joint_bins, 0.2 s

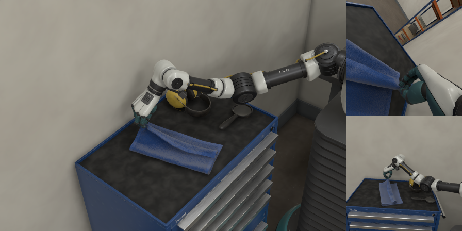R joints 62 42 56 29 -81 -33, 575 -627 87, 1 -26 -97, 100 5 -1, 0, tips 15 42 122, 23 56 125, 5 51 123, -10 43 56, -22 41 51. Torso joints 327. Camera 1524 428 1345, -55 -52 -66, -65 75 -5

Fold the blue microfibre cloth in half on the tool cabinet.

123 133 133 134 127 129 1 128 128 128 128 128 128 128 128 128 128 128 128 128 128 128 128
